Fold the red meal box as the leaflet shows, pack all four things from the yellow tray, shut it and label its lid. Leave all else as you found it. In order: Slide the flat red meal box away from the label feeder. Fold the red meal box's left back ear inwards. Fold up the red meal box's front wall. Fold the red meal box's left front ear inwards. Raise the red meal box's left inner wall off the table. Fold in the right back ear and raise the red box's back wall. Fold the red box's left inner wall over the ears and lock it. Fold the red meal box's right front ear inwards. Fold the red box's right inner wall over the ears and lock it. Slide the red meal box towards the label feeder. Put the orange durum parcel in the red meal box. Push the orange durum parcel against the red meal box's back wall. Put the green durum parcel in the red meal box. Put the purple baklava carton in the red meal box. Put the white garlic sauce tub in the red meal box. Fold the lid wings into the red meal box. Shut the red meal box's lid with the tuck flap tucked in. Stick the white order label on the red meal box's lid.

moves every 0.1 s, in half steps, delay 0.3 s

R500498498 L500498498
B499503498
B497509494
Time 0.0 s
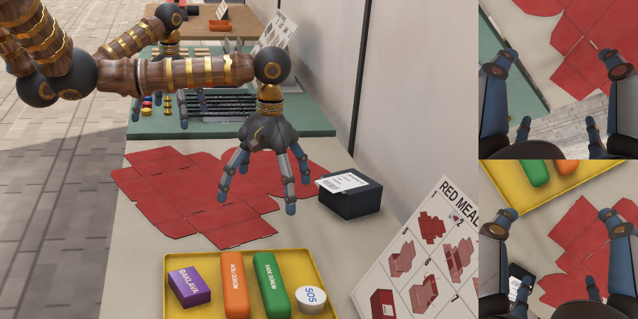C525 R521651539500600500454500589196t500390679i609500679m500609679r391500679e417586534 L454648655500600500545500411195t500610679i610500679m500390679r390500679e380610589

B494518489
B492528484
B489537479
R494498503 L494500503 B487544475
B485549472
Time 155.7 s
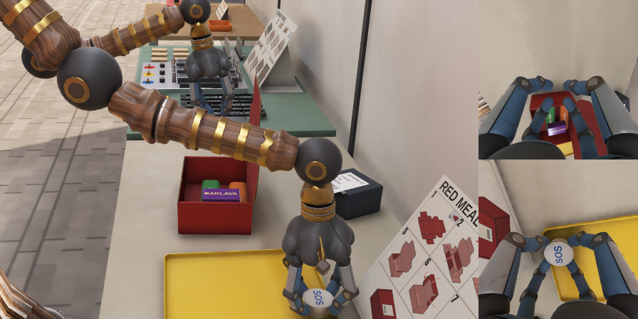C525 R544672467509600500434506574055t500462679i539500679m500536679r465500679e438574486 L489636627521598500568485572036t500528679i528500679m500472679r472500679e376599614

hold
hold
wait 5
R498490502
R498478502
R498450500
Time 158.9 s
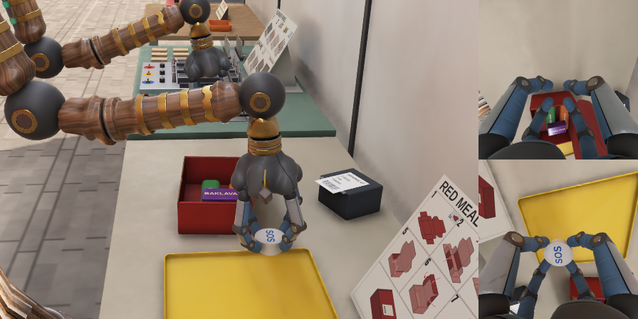C525 R518649485510599500434507575054t500462678i538499679m499535679r465500679e407594495 L489636627521598500568486572036t500528679i528500679m500472679r472500679e376599614

R393488578
R411490586
R439494598
R472496613
R499500625
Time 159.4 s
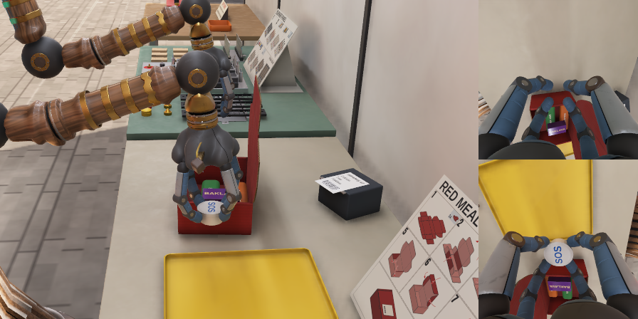C525 R489645506510599500434507575054t500462678i538499679m499535679r465500679e381601496 L489636627521598500568486572036t500528679i528500679m500472679r472500679e376599614

R512500629
R514500629
R512498629
R512498629
R511500625
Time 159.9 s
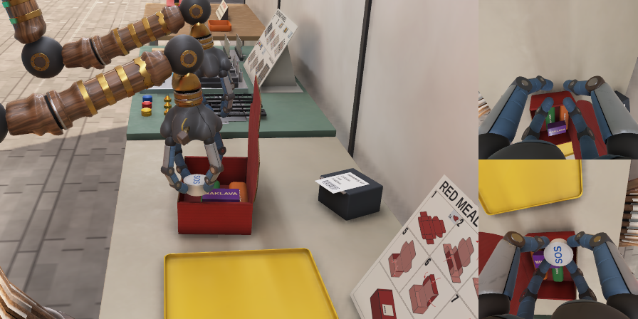C525 R482645537509600499434507575054t500462678i538499679m499535679r465500679e382601500 L489636627521598500568486572036t500528679i528500679m500472679r472500679e376599614

R513506619
R510532585
R504564540
R499572510
R498562498i494500498m500493497r506501498
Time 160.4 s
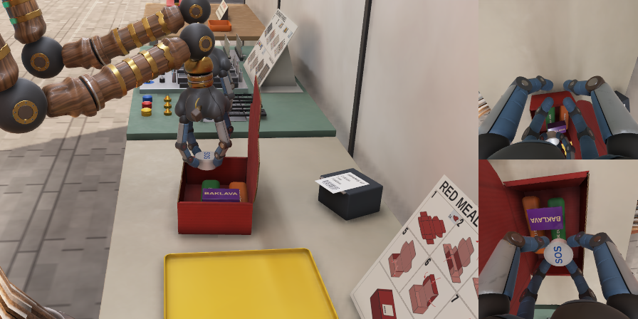C525 R486646572509600499434507575054t500462678i538499679m499535679r465500679e397596513 L489636627521598500568485572036t500528679i528500679m500472679r472500679e376599614

R497542494t500502499i497500499m500497499r503500499
R498520496t500499500i501500500m500501500r499500500e494502503
R498506498e497500506
Rt500498500i502500500m500502500r498500500
Rt500498500i502500500m500502500r498500500
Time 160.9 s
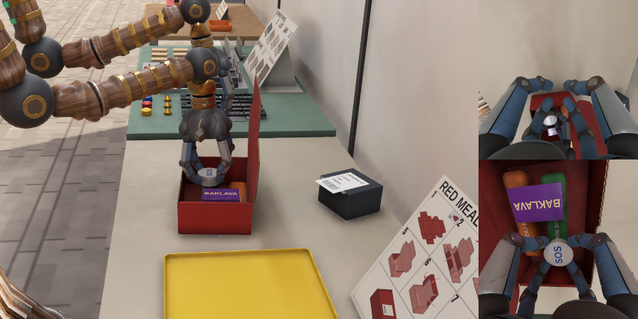C525 R487662578509600499433506574054t500462678i538500679m499536679r465500679e398595515 L489636627521598500568485572036t500528679i528500679m500472679r472500679e376599614

Rt500496500i504500500m500504500r496500500
Rm500506500r494500500
hold
hold
Rm501501500
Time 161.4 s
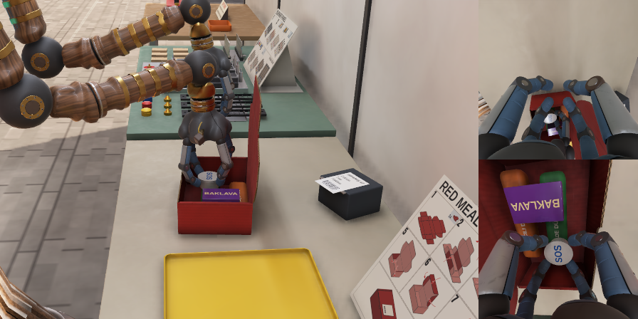C525 R487663578509600500434506574061t500459678i541500679m499539679r462500679e397595515 L489636627521598500568486572036t500528679i528500679m500472679r472500679e376599614

hold
R500500496
hold
hold
hold
R498480498t500497501i503500500m500503500r497500500 L492448477491498489500t500504500i504500500m500496500r496500500
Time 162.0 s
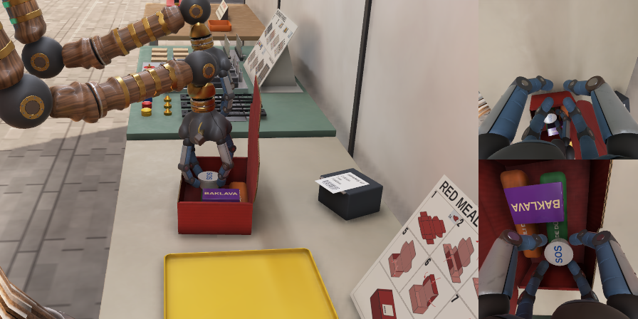C525 R487664578509600500434506574067t500457678i544500679m500544679r457500679e397595515 L489636627521598500568486572036t500528679i528500679m500472679r472500679e376599614

R498456496t500502501i497500500m500496500r503500500 L486398453484494477500t500509500i509500500m500491500r491500500
R497428490t500504500i494500500m500494499r505500500 L483380445481494472500t500509500i509500500m500491500r491500500
R494416474t500506500i494500500 L483382445479494472500
R492440434500496496500t500506500i494500500m500494500r505500500 L489386445478494474500
R490476392499494492500t500503499i496500499m500496499r504500499 L499394440478494474500
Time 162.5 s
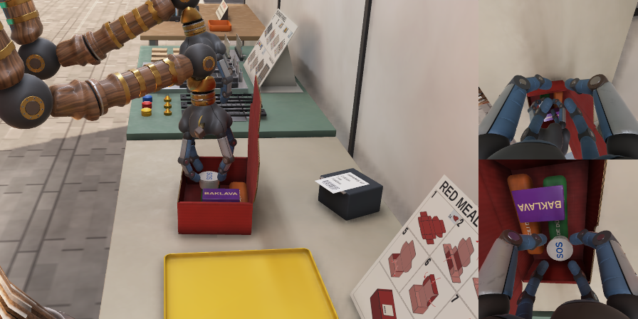C525 R487657577509600500434506574067t500457679i543500679m500543679r457500679e397595515 L488622620532595493564484575047t500534679i533500679m500467679r467500679e373599614

R488494371499494490500t500509496i486501495m500486495r514500495 L520412428480494474500
R486498367499492488500t500502499i497500499m500498499r502500499 L541430418479494472500
R489504375499492490500t500506498i493500497m500493497r507500497 L558448414477494472500
R490512390497494492500t500497503i506500503m500506503r495500503 L567464418480496474500
R498524434497498494500t500497502i505500502 L571484439486498483500
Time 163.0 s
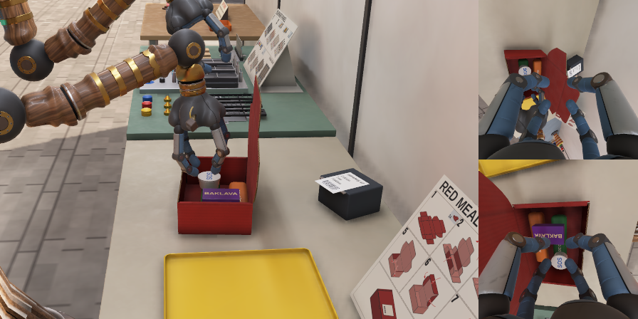C525 R485646554516599501431510571044t500467677i531500677m500531676r469500676e387600505 L490594603555581479555483582055t500538679i538500679m500463679r463500679e369600613

R504534478 L567502460493498491500
R506522497 L547508482
L524506494
R496498500
hold
